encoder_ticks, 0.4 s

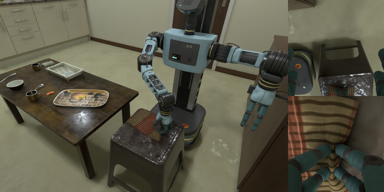R joints 75 -10 -98 48 82 -76 -22, 496 83 -11, 0 0 -100, 13 99 0, 2, tips 19 -13 131, 19 6 132, -19 4 131, -19 -15 131. L joints 109 66 -91 77 -86 108 7, 489 446 277, 0 0 -100, 100 -9 0, 112, tips 19 66 131, 19 -66 131, -19 -66 131, -19 66 131. Torso joints 369. Camera 1128 349 705, -69 -44 -57, -54 84 1
2901,1931,934,2596,2982,1180,1796,2,19,-13,131,19,6,132,-19,4,131,-19,-15,131,3291,2801,1017,2927,1067,3277,2125,112,19,66,131,19,-66,131,-19,-66,131,-19,66,131,369

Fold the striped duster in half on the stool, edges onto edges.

2911,1989,946,2681,2982,1193,1819,0,19,14,116,19,-33,101,-19,-31,102,-19,23,106,3291,2800,1017,2927,1067,3278,2125,112,19,66,131,19,-66,131,-19,-66,131,-19,66,131,369
